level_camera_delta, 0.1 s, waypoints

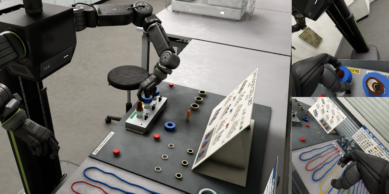R -273 576 598, 0 100 0, 99 0 -16, 42, tips 13 12 105, 20 66 105, 5 67 105, -8 33 55, -18 33 50. L 24 704 1095, 1 100 0, 92 -1 38, 40, tips 13 -13 105, 20 -65 105, 6 -65 105, -9 -36 47, -18 -35 43. Base. Camera 1602, 1 54 84, 100 -3 0

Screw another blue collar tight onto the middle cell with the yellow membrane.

R500500500500500500501t500501500i500500500m500500500r500500499l500500500 L500500500501622502486t502477495i499512498m498512497r501502501l501501501 B500500500
